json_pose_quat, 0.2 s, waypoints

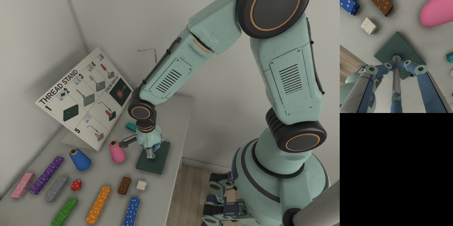R 396 116 80, -1 0 -100, 37 -93 -1, 6, tips 0 -11 147, 10 5 146, -9 6 146. Base. Camera 209 419 668, 23 -64 -73, -94 -33 -1
{"arm": {"position": [0.396, 0.116, 0.080], "rotation": [0.002, -0.982, -0.189, 0.006], "gripper": 0.006, "thumb": [0.000, -0.011, 0.147], "index": [0.010, 0.005, 0.146], "middle": [-0.009, 0.006, 0.146]}, "base": [0.000, 0.000, 0.000]}

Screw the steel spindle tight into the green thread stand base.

{"arm": {"rotation": [0.001, -0.999, 0.051, 0.004], "gripper": 0.000, "thumb": [0.000, 0.005, 0.138], "index": [-0.009, -0.002, 0.134], "middle": [0.007, -0.008, 0.134]}}
